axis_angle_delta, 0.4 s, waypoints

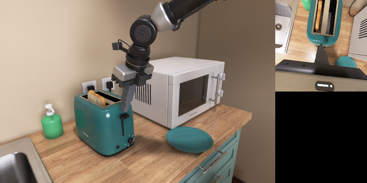R 620 174 194, 38 2 -93, 6 -100 0, 0. Camera 153 505 443, 73 -61 -32, -65 -76 -3

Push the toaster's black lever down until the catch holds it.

position: -0.1 0.1 -0.7; rotation: 0.71 -0.64 0.29 0.5; gripper: 0.0
